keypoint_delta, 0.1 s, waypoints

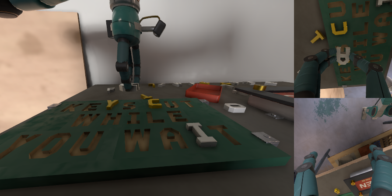R 530 -22 -80, 1 100 -1, -94 1 34, 126, tips 0 -75 146, 12 74 147, -12 74 147. L -43 49 252, 1 100 1, -9 1 -100, 29, tips 0 23 145, 12 -23 146, -12 -22 147. Base. Camera 133, 0 34 94, 100 0 0

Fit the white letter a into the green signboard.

R502501499498502503498499503i500500500m500500500 L531501454486499520516499480t500488496i500510497m500511497 B500500500
